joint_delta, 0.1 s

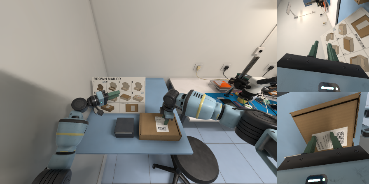R joints 92 31 -87 81 75 -81 -37, 547 -179 832, 0 0 -100, -100 3 0, 46. L joints 47 10 -2 90 79 -60 6, 623 134 1001, 56 -82 -8, 34 32 -88, 30. Torso joints 454. Base. Camera 170 0 1381, 78 0 -63, 0 -100 0

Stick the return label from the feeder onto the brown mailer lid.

R509482507503506483516501 L500500500502500500501500 B500500500
